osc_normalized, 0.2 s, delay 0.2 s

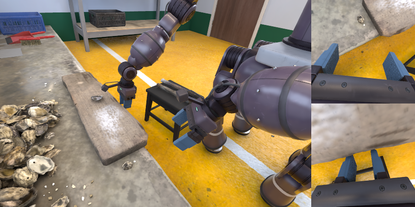R 516 -474 21, 9 -1 -100, -3 -100 1, 33. L 526 -76 164, 52 -38 -76, -59 -81 -1, 94. Camera 814 186 517, -49 -67 -56, -83 56 6

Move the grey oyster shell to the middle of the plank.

[0.115, 0.072, 0.000, -0.008, 0.003, -0.033, 0.43, 0.000, 0.000, 0.000, 0.000, 0.000, 0.000, -1.00]
